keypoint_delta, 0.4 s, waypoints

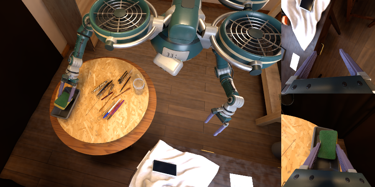R -447 800 353, -41 63 -66, -91 -25 33, 51. L 425 896 198, -24 89 -38, -28 32 91, 80. Camera 882, 0 90 43, 100 0 0

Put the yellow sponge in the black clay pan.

R499513500503500503509504497 L500500500
